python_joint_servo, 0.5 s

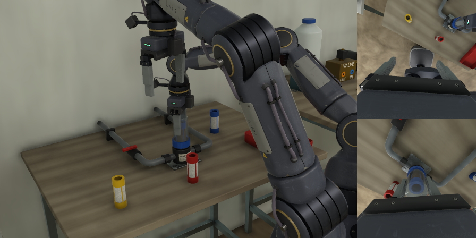R joints 0 53 32 61 -44 83 -166, 591 -104 126, 0 0 -100, 32 -95 0, 51. L joints -24 22 4 62 -20 105 24, 451 138 368, 0 0 -100, 0 -100 0, 110. Torso joints 466. Base. Camera -127 861 663, 55 -74 -39, -81 -59 -4
right.servo_j([0.002, 0.920, 0.559, 1.070, -0.765, 1.445, -2.894])
right.gripper.move(0.051)
left.servo_j([-0.420, 0.379, 0.071, 1.079, -0.347, 1.839, 0.422])
left.gripper.move(0.110)
torso.move(0.466)
base.move(0.000, 0.000, 0.000)

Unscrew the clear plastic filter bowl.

right.servo_j([-0.012, 0.914, 0.526, 1.068, -0.740, 1.438, -2.721])
right.gripper.move(0.066)
